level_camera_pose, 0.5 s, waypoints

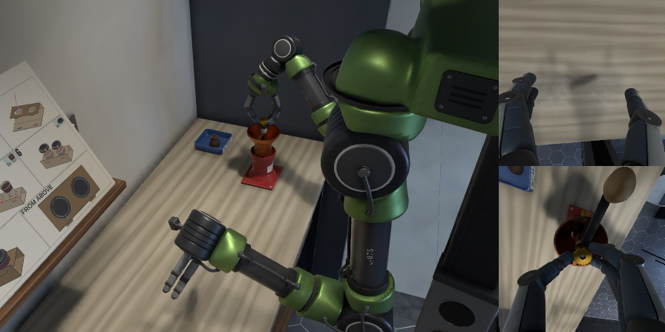R 50 751 1246, 5 100 0, 100 -5 5, 22, tips 0 -21 145, 12 18 147, -12 18 147. L -128 827 718, -33 93 18, 46 -1 89, 126, tips 0 75 145, 12 -74 147, -12 -74 147. Base. Camera 976, 0 60 80, 100 -1 0
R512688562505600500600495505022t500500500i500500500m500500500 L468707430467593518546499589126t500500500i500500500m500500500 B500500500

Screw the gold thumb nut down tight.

R512688562505600499599495488001t500538477i500469485m500468484
